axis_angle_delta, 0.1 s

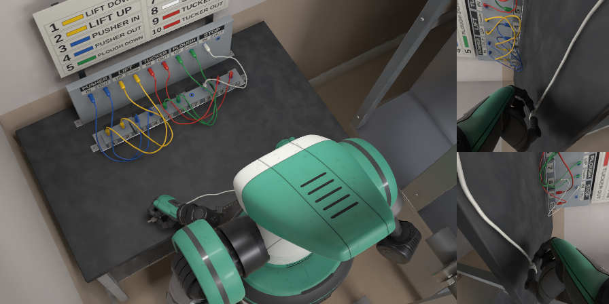R 258 -273 21, 4 -67 -74, 100 7 0, 1, tips 18 34 106, 18 58 108, 7 44 66, -10 40 59, -21 40 53. L 280 226 21, 3 67 -74, -100 4 0, 1, tips 18 -35 106, 21 -58 108, 6 -44 66, -9 -40 59, -21 -40 54. Base. Camera -141 326 1492, 31 -26 -91, -51 -86 7

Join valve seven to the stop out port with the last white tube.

right position: 0.1 0.4 0.9; gripper: 0.0; thumb: 0.0 0.8 -0.5; index: 0.2 -0.9 -0.5; middle: 0.0 0.0 -0.2; ring: 0.0 0.1 -0.2; little: 0.0 0.0 -0.1
left position: 0.0 -0.3 0.9; rotation: 0.83 0.55 0.05 0.1; gripper: 0.0; thumb: 0.0 -0.8 -0.4; index: 0.0 0.8 -0.4; middle: 0.0 0.0 -0.2; ring: -0.1 -0.1 -0.2; little: 0.0 0.0 -0.1
base: 0.0 0.0 0.0
